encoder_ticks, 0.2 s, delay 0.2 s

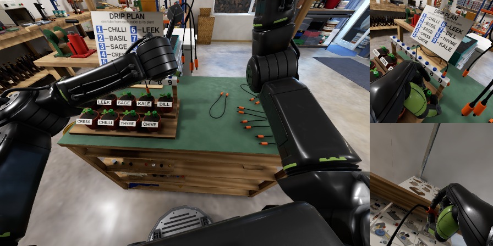R joints 99 12 -19 75 2 -45 21, 609 -195 732, 100 0 0, 0 1 100, 1, tips 15 34 107, 19 55 108, 7 45 63, -10 43 56, -22 42 51. L joints 93 11 -72 103 36 -101 138, 546 -57 280, 54 -54 -65, -72 -70 -2, 20, tips 17 -22 107, 17 -71 108, 6 -43 74, -10 -40 66, -21 -39 59. Torso joints 374. Base. Camera 101 -16 491, 65 -14 -74, -21 -98 0
3180,2187,1830,2904,2073,1533,2284,1,15,34,107,19,55,108,7,45,63,-10,43,56,-22,42,51,3104,2172,1233,3220,2454,894,3614,20,17,-22,107,17,-71,108,6,-43,74,-10,-40,66,-21,-39,59,374,0,0,2048

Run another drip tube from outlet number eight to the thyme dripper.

3174,2187,1831,2909,2070,1533,2286,0,19,47,101,23,39,94,7,45,63,-10,44,55,-22,42,51,3242,2051,1144,3237,2644,738,3856,20,17,-22,107,17,-71,108,6,-44,74,-10,-40,66,-21,-39,59,377,0,0,2048
